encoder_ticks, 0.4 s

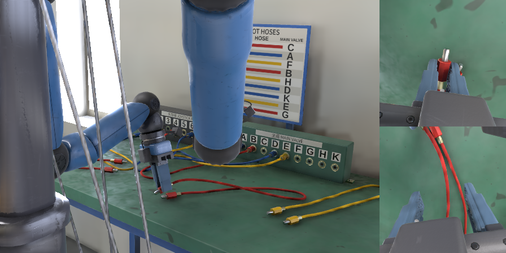R joints -31 29 86 11 -113 -103, 504 81 141, -7 16 -99, 68 73 7, 60. L joints 0 -5 114 17 -108 167, 399 151 51, 1 -28 -96, 32 91 -26, 17. Torso joints 747. Base. Camera -414 -546 495, 77 58 -25, 61 -79 2
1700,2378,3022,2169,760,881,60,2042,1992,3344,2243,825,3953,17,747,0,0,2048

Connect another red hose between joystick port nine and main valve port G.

1689,2367,3036,2169,760,898,60,2073,1975,3361,2266,841,3960,0,747,0,0,2048
